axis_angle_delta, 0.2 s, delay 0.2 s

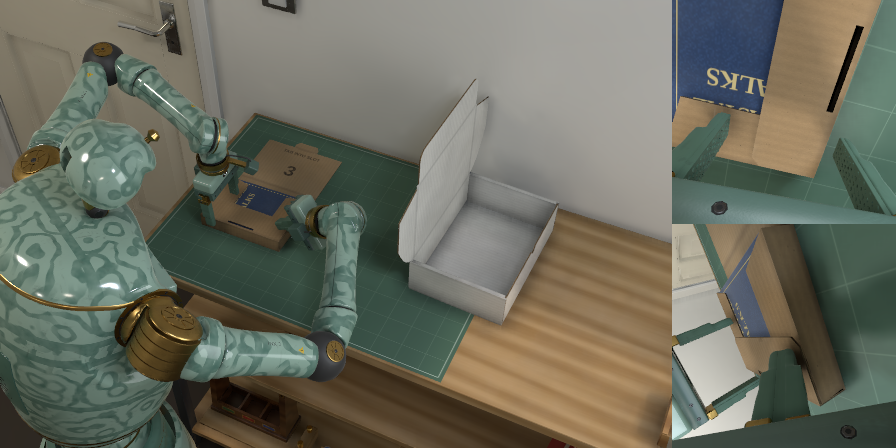R 510 54 864, -23 80 -56, 16 -54 -83, 0. L 436 184 862, 4 2 -100, -88 -48 -4, 92. Base. Camera -150 -1126 2269, 39 57 -72, 81 -58 -2

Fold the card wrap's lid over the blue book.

right position: 0.1 0.0 -0.7; rotation: -0.96 -0.27 -0.01 0.8
left position: 3.5 1.0 2.7; rotation: -0.11 -0.05 0.99 11.5
base: 0.0 0.0 0.0
